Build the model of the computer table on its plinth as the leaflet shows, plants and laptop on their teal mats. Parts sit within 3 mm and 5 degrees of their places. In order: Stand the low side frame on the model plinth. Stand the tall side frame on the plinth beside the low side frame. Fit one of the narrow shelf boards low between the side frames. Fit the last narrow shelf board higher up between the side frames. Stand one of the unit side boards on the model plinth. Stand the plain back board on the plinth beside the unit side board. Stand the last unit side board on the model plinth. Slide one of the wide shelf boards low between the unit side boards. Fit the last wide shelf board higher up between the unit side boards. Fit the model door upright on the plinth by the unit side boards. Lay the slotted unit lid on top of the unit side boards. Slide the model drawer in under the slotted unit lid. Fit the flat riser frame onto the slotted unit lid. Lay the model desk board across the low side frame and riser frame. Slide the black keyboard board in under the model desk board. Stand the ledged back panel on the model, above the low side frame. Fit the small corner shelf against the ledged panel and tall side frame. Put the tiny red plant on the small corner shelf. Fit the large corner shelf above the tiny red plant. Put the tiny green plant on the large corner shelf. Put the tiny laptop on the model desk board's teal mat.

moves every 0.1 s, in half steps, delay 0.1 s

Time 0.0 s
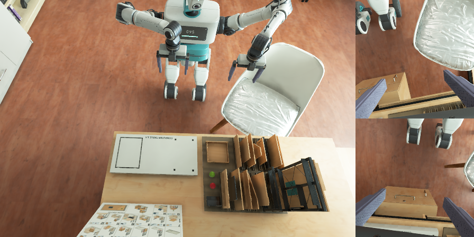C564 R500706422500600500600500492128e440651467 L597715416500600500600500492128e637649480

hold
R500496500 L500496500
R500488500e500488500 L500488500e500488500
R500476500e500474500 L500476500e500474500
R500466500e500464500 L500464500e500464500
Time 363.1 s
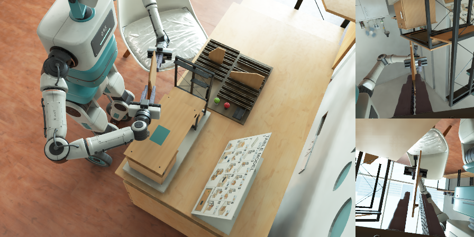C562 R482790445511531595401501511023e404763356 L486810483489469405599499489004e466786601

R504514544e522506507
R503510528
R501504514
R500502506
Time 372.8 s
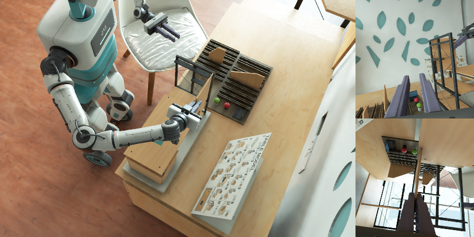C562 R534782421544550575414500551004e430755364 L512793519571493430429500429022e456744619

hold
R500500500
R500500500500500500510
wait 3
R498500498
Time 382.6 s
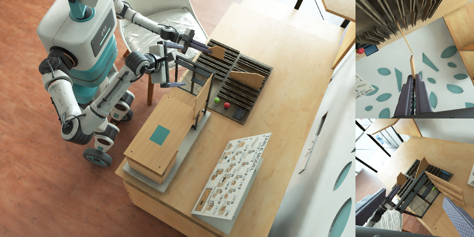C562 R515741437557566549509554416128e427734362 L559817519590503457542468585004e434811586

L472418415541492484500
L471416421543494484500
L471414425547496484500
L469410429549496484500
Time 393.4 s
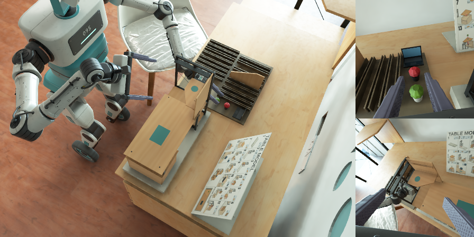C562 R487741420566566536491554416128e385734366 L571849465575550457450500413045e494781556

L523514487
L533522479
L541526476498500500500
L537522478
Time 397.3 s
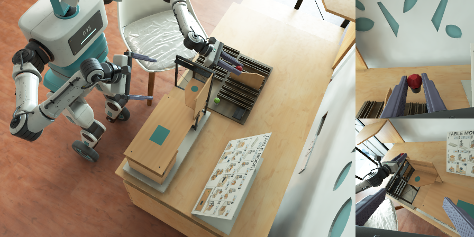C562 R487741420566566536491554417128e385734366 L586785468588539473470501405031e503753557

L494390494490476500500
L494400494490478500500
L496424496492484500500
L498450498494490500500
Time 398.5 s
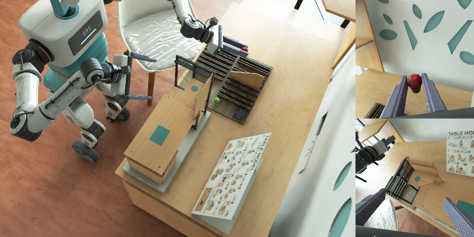C562 R487741420566566536491554416128e385734366 L584753466592537489491491401031e504742546

B464501476
L492492500 B453501469
B446502465
R498500500 B443502463
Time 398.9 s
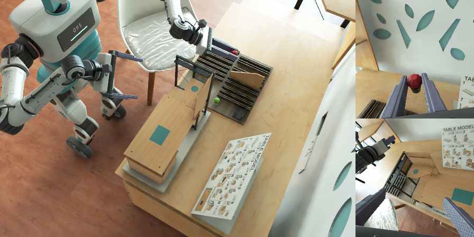C562 R470741421568566532485554417128e364734374 L570754460591537483485491402031e495742545

L500500500 B445502464
B452501468
B462501474
B475501483
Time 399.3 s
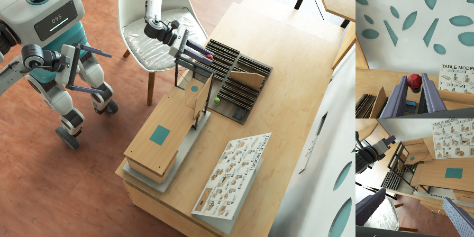C562 R443741425571566525477554419128e330734390 L547753454589536474475491404031e479741546

R506502498 L506504502 B490501493
hold
hold
L500502498
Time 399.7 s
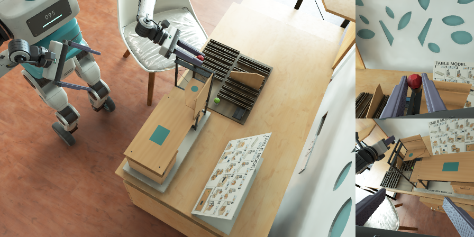C562 R432741427572566521474554420128e321734395 L537753453588536470471491405031e475742547

hold
hold
hold
L496512490502496502500
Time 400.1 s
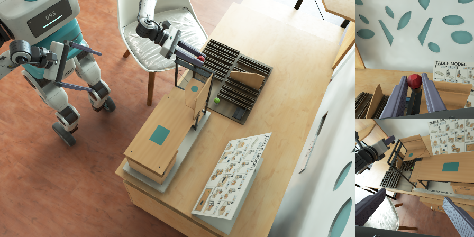C562 R433741427572566522474554420128e322734395 L538753452588537470471491405031e475742547

L489526480504490504500
L483548467506482506500
L484564461508476508500
L487574465510474510500
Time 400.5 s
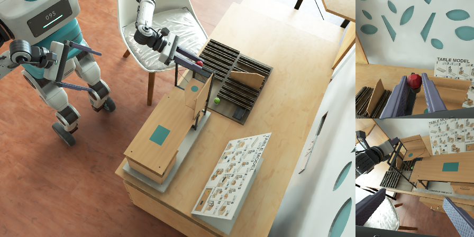C562 R433741427572566522474554420128e322734395 L536759448589540478479493403031e473743538

L493574474509476512500
L499560486508482510500
L500542494506488506500
L502522500502494504500
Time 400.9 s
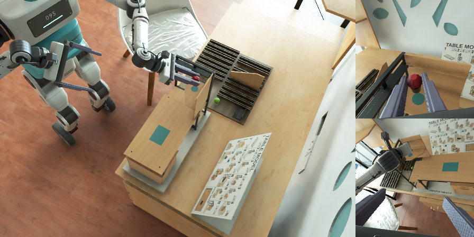C562 R433741427572566522474554420128e322734395 L534774442588548495495498400031e464747519

L500506500500498502500
hold
hold
hold
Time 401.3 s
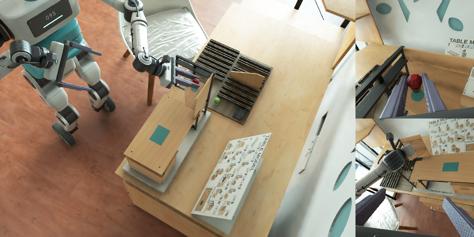C562 R433741427572566522474554420128e322734395 L534778442587550500500500400031e462748516

hold
L502498500
L502498498
hold
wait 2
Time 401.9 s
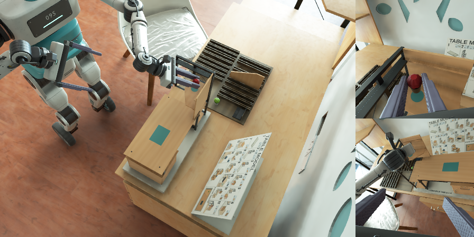C562 R433741427572566522474554420128e322734395 L534777442587550500500500400031e462747516

L500506502
L500512502
L500520500
L498522500
L498520500
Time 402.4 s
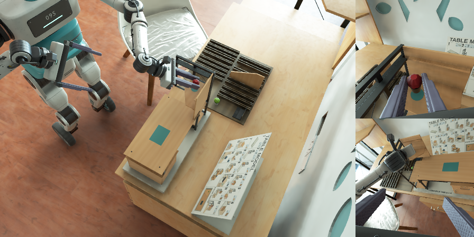C562 R433741427572566522474554420128e322734395 L534780442587550500500500400031e462749516

L500516502
L500510500
L500506500
hold
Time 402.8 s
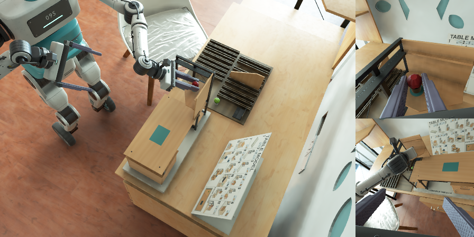C562 R433741427572566522474554420128e322734395 L534784442587550500500500400031e462750516

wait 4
L498502500
hold
L500502500
hold
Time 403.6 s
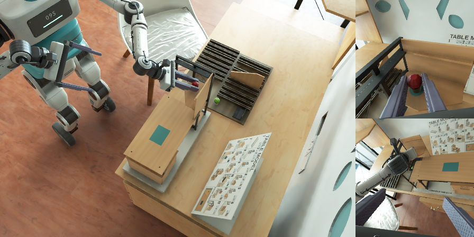C562 R432741427572566522474554420128e322734395 L534784442587550500500500400031e462751516

hold
L500502500500500500511
hold
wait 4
L494496500
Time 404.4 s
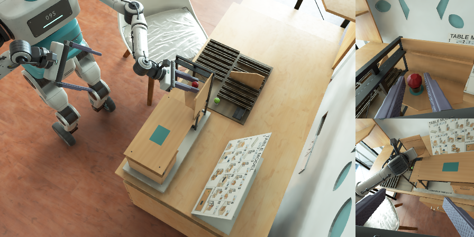C562 R433741427572566522474554420128e322734395 L534784442587550500500500400042e462751517

L484490499
L468480499
L452472500
L446462506498498502497
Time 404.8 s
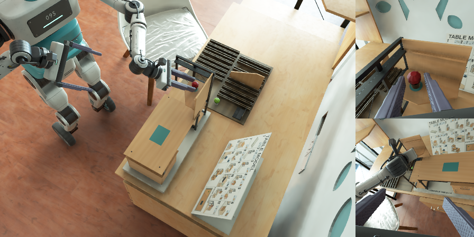C562 R433741427572566522474554420128e322734395 L530782442587550500500500400042e463750517

L451454514494496504496
L467442527488494505500
L486430537480492507500e522468537
L504422542476490509497e522464539
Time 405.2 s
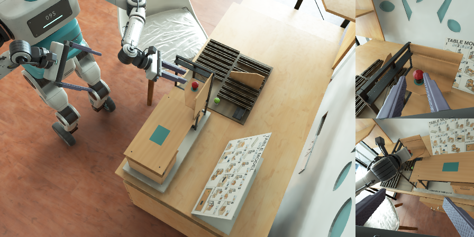C562 R433741427572566522474554420128e322734395 L520772445586552498501495400038e465746521

L518418539476490511500e517462533
L523430529482490509497
L519448519488492505500
L514470511492496502497
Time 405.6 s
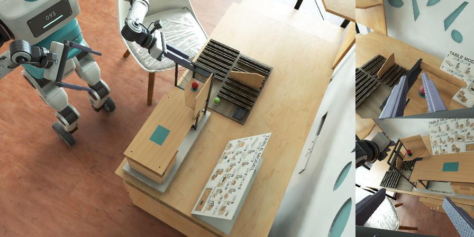C562 R433741427572566522474554420128e322734395 L523753454582557495510477403032e469738528

L508488504
L502498500500500500497
hold
L498500500500500500497
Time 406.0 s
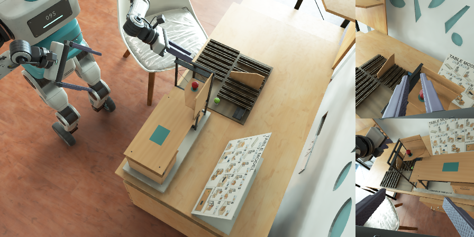C562 R433741427572566522474554420128e322734395 L524751454581558494512475404026e469737529

B501500500
L500500500500500500497 B508500500
B521500500
L504504496 B536500500
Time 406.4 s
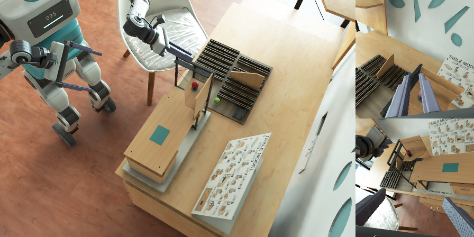C562 R434740426572566522474554420128e323734394 L525750453582558494512474404020e470737528

B547500500
B551500500
B547500500
L498498502 B537500500
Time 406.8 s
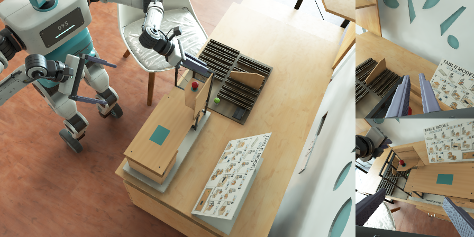C562 R450741411572566522474554420128e337734382 L541751439581558495512475404020e484737516

B522500500
hold
hold
hold
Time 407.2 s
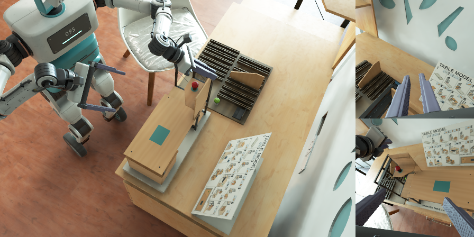C562 R456741405571567522474554420128e345734374 L548751433581558495512475404020e493737508

hold
hold
hold
hold
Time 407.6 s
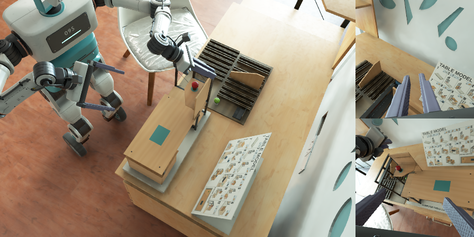C562 R455741406572566522474554420128e344734375 L547751434581558494512475404020e492737509

L507508514492494502500
L517520531482488505500
L530532553470482511500
L539542570459476514500
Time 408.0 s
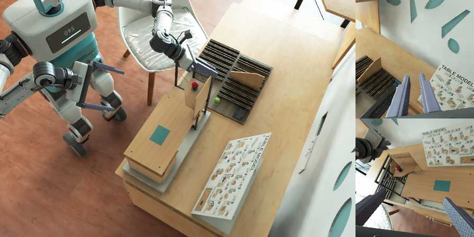C562 R455741406572566522474554420128e344734375 L549754438580559494518466408020e494739512

L545550580453472516500
L547552582449468516500
L548552584449468516500
L546552584449468518500
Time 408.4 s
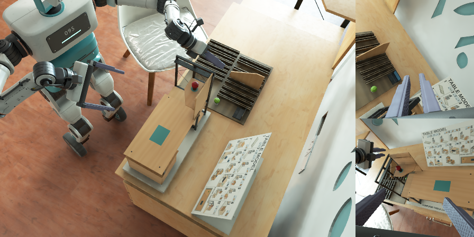C562 R455741406572566522474554420128e344734374 L559765456575565488542439433020e499749530

L543558580449468518500
L537566574449468516500
L527576565449468516500
L521582561447468516500e474530591
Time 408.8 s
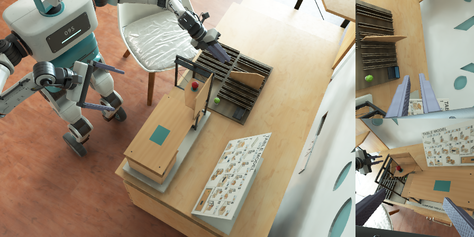C562 R455741406572566522474554420128e344734375 L568778474570568479563427474020e497759551

L518586559447466516500e468522591
L516588557447466516500e464518583
L518590555447468516500e463510576
L518590557447468516500
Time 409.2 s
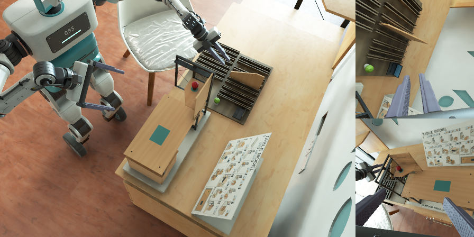C562 R455741406572566522474554420128e344734375 L572798487569565469572434521020e491765571

L518588557447468516500
L518588557447468516500
L518588557447466516500
L518586555447466516500
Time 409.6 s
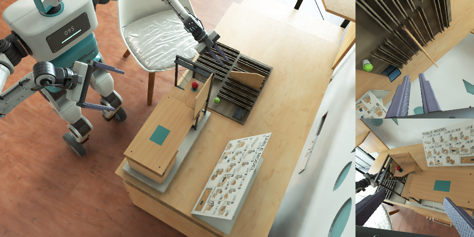C562 R455741406572566522474554420128e344734374 L576818500570559461568459561020e483766583

L518582555449470514500
L516576551453472512500
L510558538466478511500
L507540526478484507500
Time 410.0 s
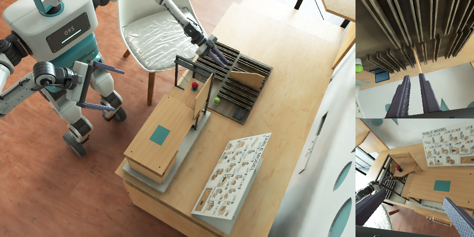C562 R455741406572566522474554420128e344734374 L580836511574552457554493584020e477774587

L505518512488492503500
L502506504
hold
hold
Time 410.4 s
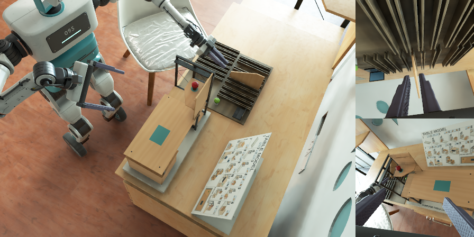C562 R455741406572566522474554420128e344734375 L581839514575550456550501587020e475779587

hold
hold
L498498500
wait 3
L510506492
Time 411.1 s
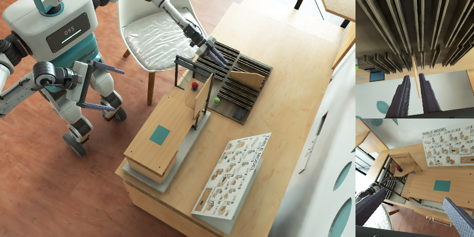C562 R455741406572566522474554420128e344734374 L580839514575550456550501587020e475778587

L521512485
L531520479502498498500
L537526478
L539526478
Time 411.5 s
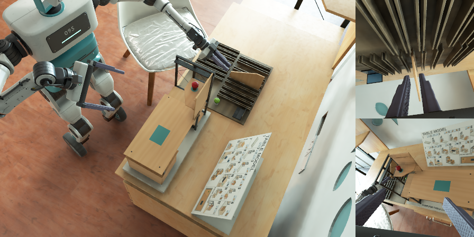C562 R455741406572566522474554420128e344734375 L585841511575550457550500587020e477781582

L537522480
L529518483
L523514487
L514510493
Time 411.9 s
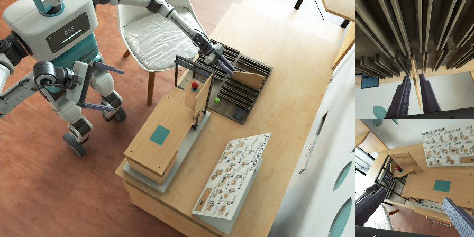C562 R455741406572566522474554420128e344734375 L593847506576550457549500587020e483783571

L508506496
hold
hold
L500500500500500500480
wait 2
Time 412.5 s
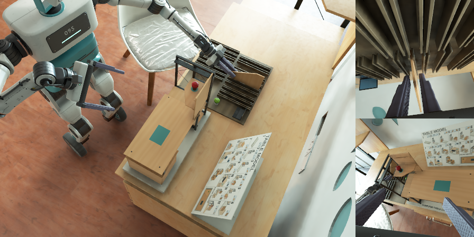C562 R455741406572566522474554420128e344734374 L595848505576550457549500587020e485782568

hold
hold
hold
hold
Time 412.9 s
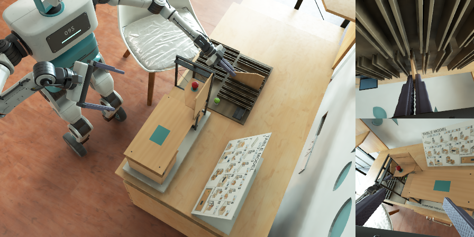C562 R455741406572566522474554420128e344734374 L595848505575550457550500587004e485782568

hold
L500486500
L500470500
L500448500
L498432498500500498500
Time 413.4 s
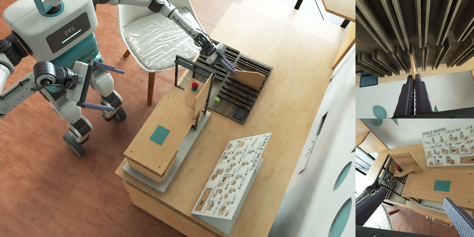C562 R455741406572566522474554420128e344734374 L595844505575550457550499587004e485781569

L492420490500500490500
L485416481505502480500
L475416471507502468500
L466412461510504458500
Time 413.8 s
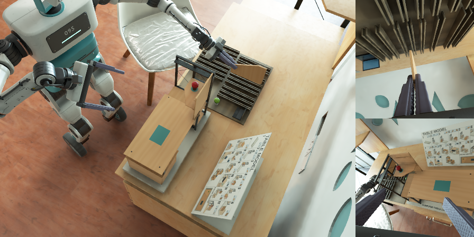C562 R455741406572566522474554420128e344734375 L592826502580543458550492586004e482779576

L460410456512502452500e456564498
L458406456512500448500e457568484
L458406458514492451500
L460408460518484457500
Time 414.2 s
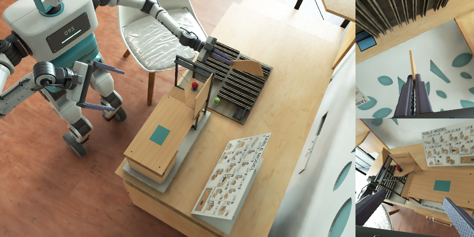C562 R455741406572566522474554420128e345734375 L583806493590517461543467584004e473791576

L461412464520474463500
L463418468517470467500
L471436477513474475500
L481456483509482484500
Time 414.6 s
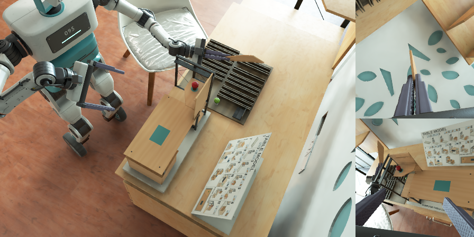C562 R455741406572566522474554420128e345734375 L574787485598496480514447584004e468803563

L490478492504490490500
L496494496
hold
L500500500
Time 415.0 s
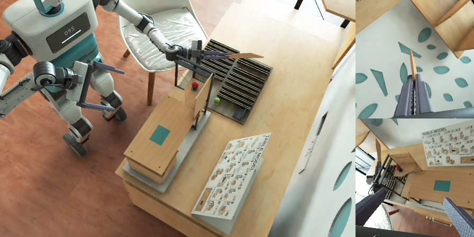C562 R455741406572566522474554420128e345734375 L572783484599490487506444583004e468806556

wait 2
B497500499
B487500496
B473500491
B459501486
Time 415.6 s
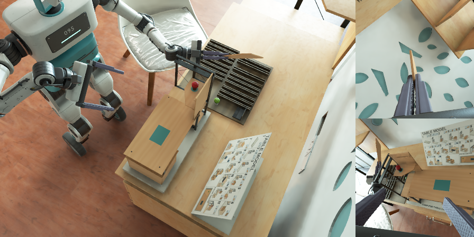C562 R455741406572566522474554420128e342734376 L572783484599491486506444583004e466806557

B449501483
B444501481
B444501481
B447501482
